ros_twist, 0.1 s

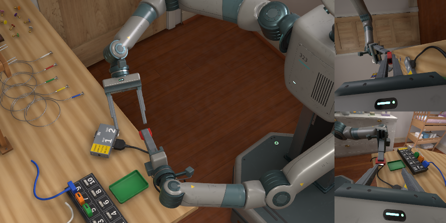R 641 -336 149, 36 79 -49, 89 -44 -5, 87. L 626 -269 141, -32 -94 -11, -1 12 -99, 14. Camera 1209 586 1614, -38 -48 -79, -78 63 -1

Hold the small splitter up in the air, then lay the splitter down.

right_twist: {linear: {x: 0.127, y: -0.087, z: -0.096}, angular: {x: -0.30, y: 0.17, z: -0.61}}
right_gripper: {position: 0.092}
left_twist: {linear: {x: 0.000, y: -0.001, z: 0.000}, angular: {x: 0.00, y: 0.00, z: 0.00}}
left_gripper: {position: 0.000}
